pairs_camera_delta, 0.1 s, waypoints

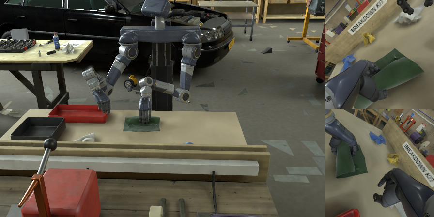R -336 20 1884, 1 91 42, 67 30 -68, 11, tips 15 28 124, 15 65 125, 7 43 74, -10 40 66, -21 40 59. L -123 71 1971, 1 93 36, 5 -36 93, 49, tips 15 -15 125, 22 -78 126, 4 -79 125, -13 -79 121, -28 -81 110. Base. Camera 1744, -1 -90 -43

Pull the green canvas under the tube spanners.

R: position x=+0 y=+0 z=+0 rotation rx=+0.0 ry=-0.3 rz=-0.1 grip=+1 thumb thumb_x=+0 thumb_y=+0 thumb_z=+0 index index_x=+0 index_y=+1 index_z=+0 middle middle_x=+0 middle_y=+0 middle_z=+0 ring ring_x=+0 ring_y=+1 ring_z=+0 little little_x=+0 little_y=+0 little_z=-1 | L: position x=+0 y=+0 z=+0 rotation rx=+0.1 ry=+0.4 rz=+0.3 grip=-2 thumb thumb_x=+1 thumb_y=-2 thumb_z=+0 index index_x=-1 index_y=+1 index_z=+0 middle middle_x=+0 middle_y=+1 middle_z=+0 ring ring_x=+0 ring_y=+0 ring_z=+0 little little_x=+0 little_y=+0 little_z=+0 | base forward=+0 left=-1 turn_left=+0.0
